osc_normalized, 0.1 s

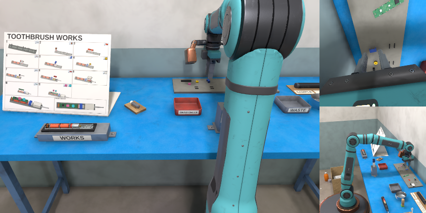R 705 -54 52, 0 0 -100, -99 -11 0, 32. Camera -250 168 460, 85 1 -53, 1 -100 0

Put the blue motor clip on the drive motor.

[-0.001, -0.002, -0.008, 0.000, 0.000, 0.000, 0.42]
